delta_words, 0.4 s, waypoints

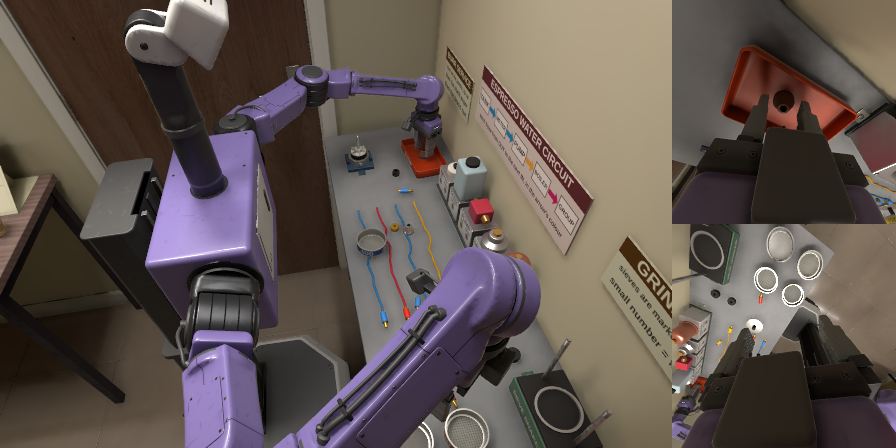R 115 566 230, 0 100 0, -69 0 -73, 94. L 209 853 1099, 0 100 1, 51 0 -86, 43. Base. Camera 888, -6 73 68, 100 9 0

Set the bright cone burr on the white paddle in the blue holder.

R right 0 tipaway 0 L left 44 up 66 near 34 cw 14 open 3 B500500500
